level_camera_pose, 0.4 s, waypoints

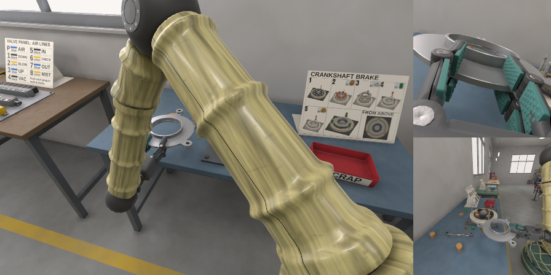R -183 481 572, 27 -8 96, 96 0 -27, 49. Base. Camera 608, 0 62 78, 100 0 0
R454620393527492596596500473049 B500500500

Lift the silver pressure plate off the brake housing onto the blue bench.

R451642392526488596597500474049
